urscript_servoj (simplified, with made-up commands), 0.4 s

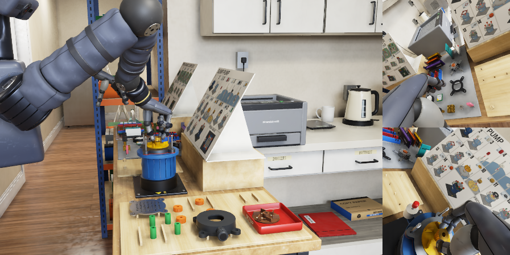R joints 132 29 -129 128 65 -54 98, 475 -81 176, 4 1 -100, 99 15 4, 18, tips 16 29 125, 25 62 125, 6 62 125, -10 43 56, -22 42 51. L joints 66 71 -42 126 70 -91 47, 471 304 240, 0 0 -100, -100 0 0, 96, tips 15 12 123, 21 -106 124, 4 -106 125, -13 -107 122, -28 -104 102. Torso joints 635. Base. Camera -62 -1149 446, 52 83 -20, 85 -53 -1
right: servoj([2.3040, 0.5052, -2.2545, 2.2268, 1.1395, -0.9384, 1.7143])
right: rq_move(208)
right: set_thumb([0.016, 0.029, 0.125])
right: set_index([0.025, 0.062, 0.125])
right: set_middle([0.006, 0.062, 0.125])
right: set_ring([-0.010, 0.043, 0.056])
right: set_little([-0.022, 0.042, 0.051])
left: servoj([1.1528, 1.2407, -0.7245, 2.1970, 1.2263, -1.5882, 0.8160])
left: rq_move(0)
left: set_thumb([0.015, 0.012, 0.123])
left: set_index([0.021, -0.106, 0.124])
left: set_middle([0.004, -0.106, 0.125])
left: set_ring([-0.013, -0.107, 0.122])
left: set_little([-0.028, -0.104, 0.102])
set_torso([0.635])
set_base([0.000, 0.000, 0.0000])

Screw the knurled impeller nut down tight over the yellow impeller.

right: servoj([2.2164, 0.2148, -2.1376, 2.0103, 1.5176, -1.4666, 2.3916])
right: rq_move(246)
right: set_thumb([0.017, 0.041, 0.121])
right: set_index([0.023, 0.057, 0.123])
right: set_middle([0.006, 0.055, 0.122])
right: set_ring([-0.011, 0.043, 0.056])
right: set_little([-0.021, 0.042, 0.051])
left: servoj([1.1528, 1.2374, -0.7262, 2.1938, 1.2241, -1.5885, 0.8151])
set_base([0.000, 0.000, 0.0002])
